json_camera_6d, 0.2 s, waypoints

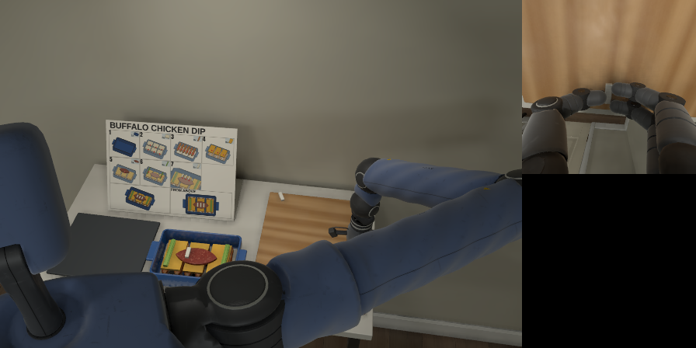R 274 264 1599, 2 72 70, 12 -69 71, 5, tips 0 -15 158, 15 13 159, -15 12 159. Camera 1332, -2 -72 -70
{"arm": {"position": [0.274, 0.264, 1.599], "rotation": [-0.992, -0.073, 0.098, 0.122, -0.693, 0.710], "gripper": 0.005, "thumb": [0.000, -0.015, 0.158], "index": [0.015, 0.013, 0.159], "middle": [-0.015, 0.012, 0.159]}}

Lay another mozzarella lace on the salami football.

{"arm": {"position": [0.273, 0.247, 1.582], "rotation": [-0.993, -0.070, 0.095, 0.117, -0.693, 0.711], "gripper": 0.002, "thumb": [0.000, -0.014, 0.157], "index": [0.015, 0.011, 0.159], "middle": [-0.015, 0.010, 0.159]}}
